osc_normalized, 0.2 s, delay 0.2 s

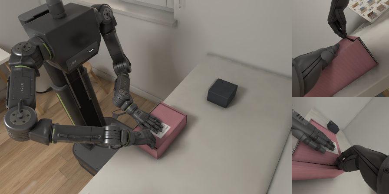R 574 -117 885, 15 21 -97, 54 80 25, 0, tips 12 45 101, 22 42 105, 3 43 104, -10 42 102, -23 44 92. L 504 -41 826, 42 -5 -91, -91 3 -42, 27, tips 47 -87 62, 23 -123 79, 4 -131 83, -16 -125 78, -33 -104 70. Base. Camera 920 -484 1665, -47 53 -71, 80 59 -9

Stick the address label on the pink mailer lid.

[0.000, 0.000, 0.000, 0.000, 0.000, 0.000, 1.00, 0.000, 0.000, 0.000, 0.000, 0.000, 0.000, -0.009, 0.006, 0.005, 0.000, 0.000, 0.000, 0.000, 0.000, 0.000, -0.104, 0.001, -0.009, 0.000, 0.000, 0.000, 0.71, 0.000, 0.000, 0.000, -0.006, 0.001, 0.007, 0.000, 0.000, 0.006, 0.007, 0.034, 0.045, -0.001, 0.011, 0.009, 0.000, 0.000, 0.000]
